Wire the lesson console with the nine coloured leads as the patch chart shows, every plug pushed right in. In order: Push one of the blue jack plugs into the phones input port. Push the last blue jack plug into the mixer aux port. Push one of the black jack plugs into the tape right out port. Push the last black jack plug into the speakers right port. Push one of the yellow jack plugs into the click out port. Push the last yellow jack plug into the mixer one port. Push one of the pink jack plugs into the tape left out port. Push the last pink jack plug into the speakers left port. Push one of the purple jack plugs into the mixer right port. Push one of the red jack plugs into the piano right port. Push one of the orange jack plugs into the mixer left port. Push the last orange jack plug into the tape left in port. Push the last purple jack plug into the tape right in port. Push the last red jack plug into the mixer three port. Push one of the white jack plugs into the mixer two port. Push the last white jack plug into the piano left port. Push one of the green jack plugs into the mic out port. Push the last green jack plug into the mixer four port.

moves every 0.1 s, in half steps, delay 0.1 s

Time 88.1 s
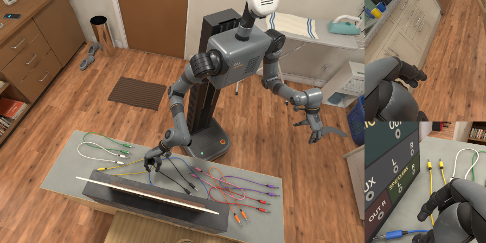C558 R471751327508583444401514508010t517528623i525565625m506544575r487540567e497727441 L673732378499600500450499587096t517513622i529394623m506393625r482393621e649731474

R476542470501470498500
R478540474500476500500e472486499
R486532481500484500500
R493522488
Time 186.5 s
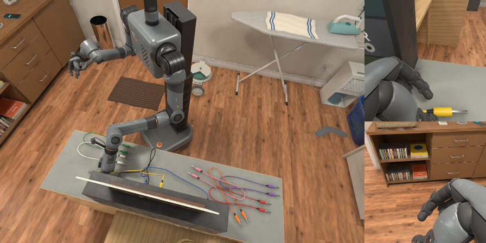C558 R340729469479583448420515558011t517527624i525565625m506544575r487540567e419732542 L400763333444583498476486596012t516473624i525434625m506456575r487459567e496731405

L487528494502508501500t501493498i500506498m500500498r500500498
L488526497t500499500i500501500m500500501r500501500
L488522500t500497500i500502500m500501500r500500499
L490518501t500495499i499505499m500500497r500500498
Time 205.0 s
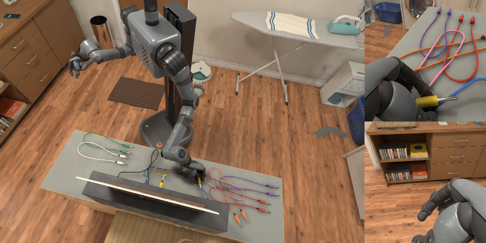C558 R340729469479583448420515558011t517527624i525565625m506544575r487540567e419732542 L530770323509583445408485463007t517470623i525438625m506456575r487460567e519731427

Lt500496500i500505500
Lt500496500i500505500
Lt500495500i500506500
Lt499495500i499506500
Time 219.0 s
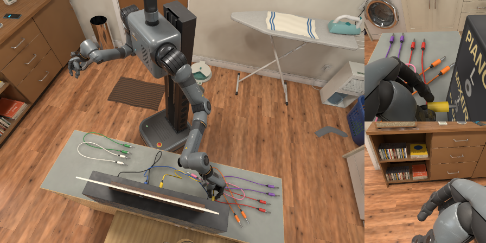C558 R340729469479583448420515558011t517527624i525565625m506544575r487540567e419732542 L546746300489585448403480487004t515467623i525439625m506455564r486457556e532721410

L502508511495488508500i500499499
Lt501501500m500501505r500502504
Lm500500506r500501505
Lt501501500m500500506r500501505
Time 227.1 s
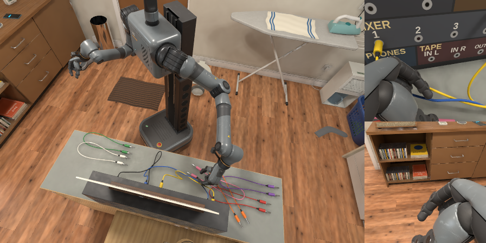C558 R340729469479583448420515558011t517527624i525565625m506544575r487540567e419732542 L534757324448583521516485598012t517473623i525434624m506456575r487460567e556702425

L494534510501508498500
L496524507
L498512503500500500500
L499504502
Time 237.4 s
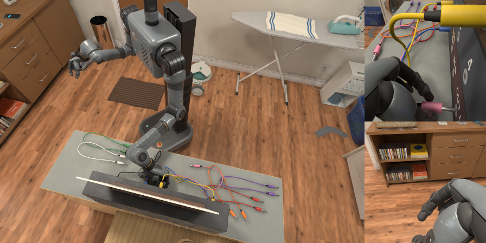C558 R340729469479583448420515558011t517527624i525565625m506544575r487540567e419732542 L481764313499585448403487480004t515467623i525438625m506455564r486457557e498733410

L503502507498500503500
L506502513497500508500
L507502519498502511500t500501500r500501501
L507502519498502511500
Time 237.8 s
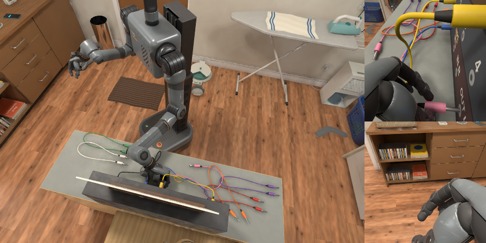C558 R340729469479583448420515558011t517527624i525565625m506544575r487540567e419732542 L482764315496585447403483481005t515467623i525437625m506455564r486457557e499733413

L505504518496502509500t501501500i500501500m500501505r500502504
L504506512496502507500t501501500r500501504
hold
Lm500500504r500501504
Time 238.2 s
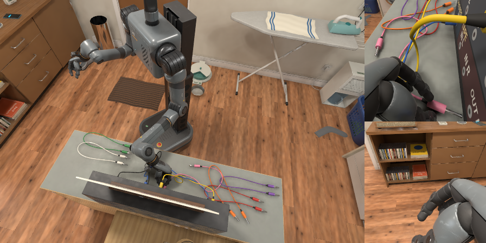C558 R340729469479583448420515558011t517527624i525565625m506544575r487540567e419732542 L483765318490583445404476483005t516468623i525438625m506456569r487459561e501734419

Lm500500504r500501504
Lm500500504r500501504
Lm500500503r500500503
L501498503500502500500t501504501i501496500
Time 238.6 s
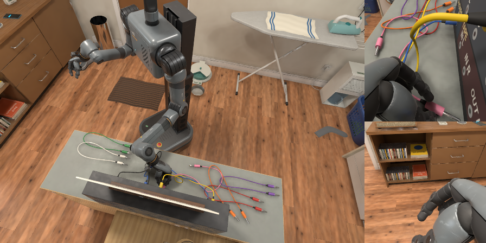C558 R340729469479583448420515558011t517527624i525565625m506544575r487540567e419732542 L483765318490583445404476483005t516469623i525438625m506456574r487460566e501734418

L503494507500506500500
L507488512499514497500
L511482516498522496500t500502500e544496521
L512480518498528496500e567490517
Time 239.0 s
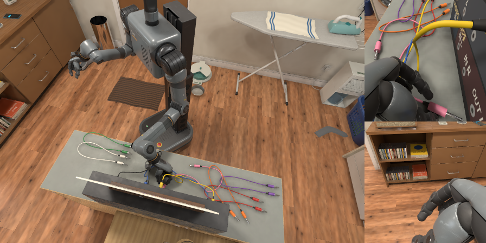C558 R340729469479583448420515558011t517527624i525565625m506544575r487540567e419732542 L484763320486583446403478492011t517472624i525434625m506456575r487460566e506734422

L514484516499532494500e575484517
L513490509497534493500e565482518
L511496502497534493500e547486523
L508504498499532494500e533490523
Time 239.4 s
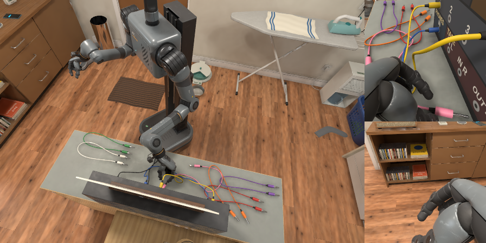C558 R340729469479583448420515558011t517527624i525565625m506544575r487540567e419732542 L487760322476583449403482516012t517473624i525434625m506456575r487460566e520731426

L508508495499530494500
L508510495498522496500
L507510497499512497500
L503508499
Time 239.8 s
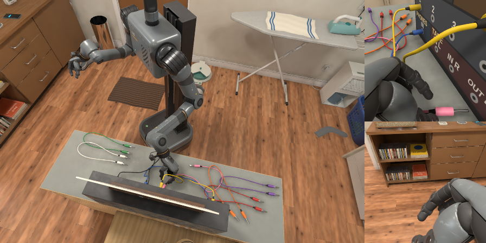C558 R340729469479583448420515558011t517527624i525565625m506544575r487540567e419732542 L488762322471583453406485532012t517473624i525434625m506456575r487460566e525729428

L502504501500502500500
hold
L500500500
hold
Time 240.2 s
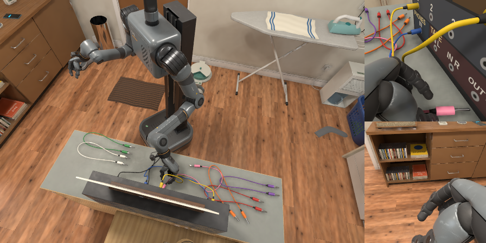C558 R340729469479583448420515558011t517527624i525565625m506544575r487540567e419732542 L488763322470583453407485533012t517473624i525434625m506456575r487460566e525729429

L499504497t500497500i500502500
L497508493t500493499i499506499m500500499r500500499
L496516488t500498500i500501500m500500501r500500501
L494524484t501495499i500505499m500500499r500500499
L493526481500502500500t500501500i500499500m500500501r500500501
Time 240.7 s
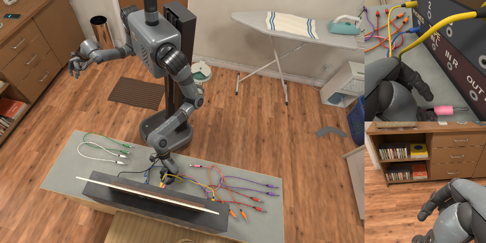C558 R340729469479583448420515558011t517527624i525565625m506544575r487540567e419732542 L487765320470583453407485533005t517469623i525438625m506456574r487460566e524729428

L494524484
L495520490
L495516492
L496514495
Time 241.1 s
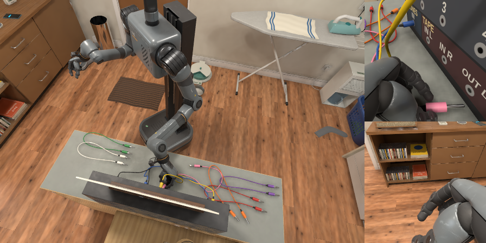C558 R340729469479583448420515558011t517527624i525565625m506544575r487540567e419732542 L486770317470583453407485534006t517469623i525437624m506456575r487460567e522730425

L498514496500500500500
L498514496t500496499i500503499m500500499r500500499
Lt500492498i499507498m500500497r500500497
Lt500490498i499508498
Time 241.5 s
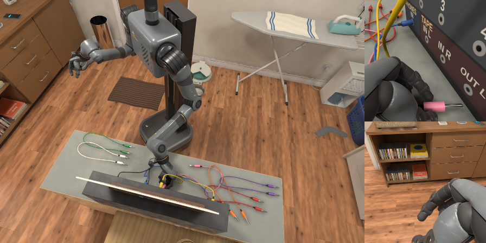C558 R340729470479583448420515558011t517527624i525565625m506544575r487540567e419732542 L486770317470582452407485534005t518469623i525439624m506456575r487460567e522730425

Lm500500497r500500497
Lt500492498m500500497r500500497
Lt500492498i499506498m500500497r500500497
Lt500491498m500500497r500500497
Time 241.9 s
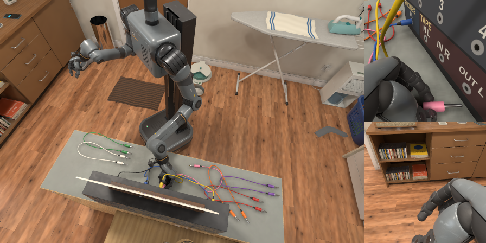C558 R340729470479583448420515558011t517527624i525565625m506544575r487540567e419732542 L485770317469582453407485534002t518467623i525441624m506456571r487460562e522730425

Lm500500497r500500497
L501512498t500487496i499511496m500500497
L501508498t501485495i499513495m500500497r500499497
L501506498m500500497
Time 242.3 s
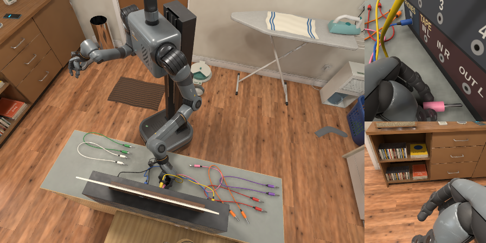C558 R340729470479583448420515558011t517527624i525565625m506544575r487540567e419732542 L485770317469582453407485534001t518466623i525441624m506456567r487459559e522730425

L501504498t501485495i499513495
Lm500499498r500499499
L503504499
Lr500499499
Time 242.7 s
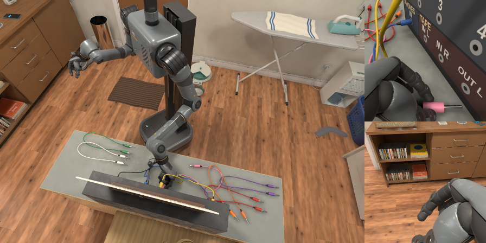C558 R340729469479583448420515558011t517527624i525565625m506544575r487540567e419732542 L485770316469583453407485534001t517466623i525442624m506456564r487458557e521730425

L504504500
L505500503501498498500e507496500
L506494506500496500500
L502488511500490500500t502487496i499510496
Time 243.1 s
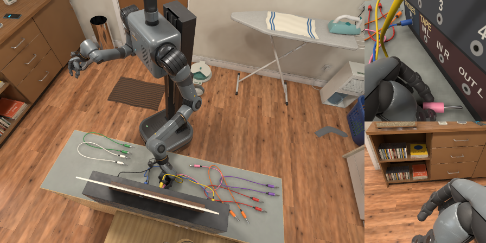C558 R340729469479583448420515558011t517527624i525565625m506544575r487540567e419732542 L486770317470583453407485533001t516466623i525442624m506455563r486457556e522729425

L499482513500482500500t502493498i499505498
L493480515500476500500t503495499i500504499
L493482515500470500500
L491484513500468500500t502494499e466510486
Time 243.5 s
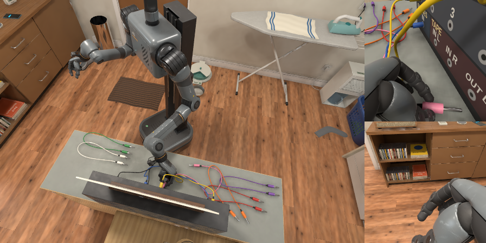C558 R340729469479583448420515558011t517527624i525565625m506544575r487540567e419732542 L486767319475583450404485522001t515466623i525441624m506455563r486457556e518731425

L491488513500468500500t502493498i500506498e474506481
L494490510500476500500t501494498e480504483
L496492507500484500500e490502486
L498496503500490500500t502495499e498500489
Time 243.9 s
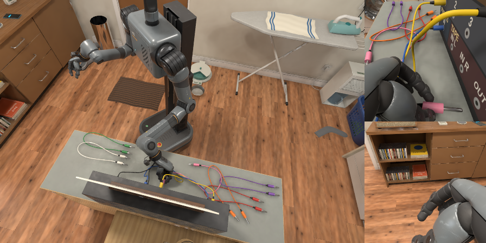C558 R340729469479583448420515558011t517527624i525565625m506544575r487540567e419732542 L484764322488583445401485500001t515465623i525441624m506455563r486457556e512733422

L499498502
hold
hold
hold
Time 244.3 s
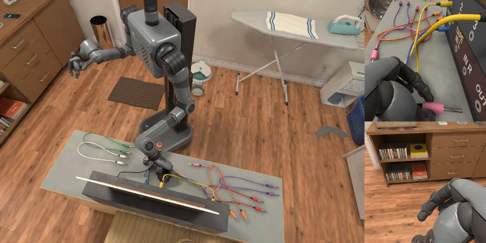C558 R340729469479583448420515558011t517527624i525565625m506544575r487540567e419732542 L484763322489583445401485496001t515466623i525441624m506455563r486457556e512733421

L497498493501492498500
L494498487503484499500
L491498480503478499500
L491498477503478499500e450502468
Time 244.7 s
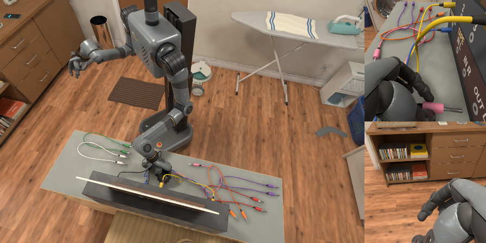C558 R340729469479583448420515558011t517527624i525565625m506544575r487540567e419732542 L483763320494583445402485489001t515465623i525441624m506455563r486457556e509733418

L492496476503486499500e455502478
L494498480e468500487
L496500483e483500489
L498502484
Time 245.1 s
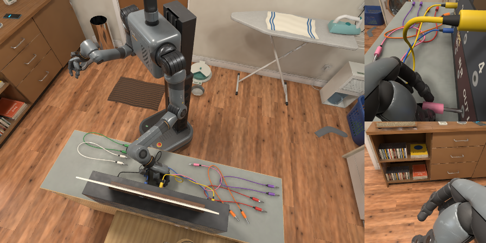C558 R340729469479583448420515558011t517527624i525565625m506544575r487540567e419732542 L482763315499584446403486480001t515465623i525441624m506455563r486457556e500733413

L497502486
L498502489
hold
Lt503494498
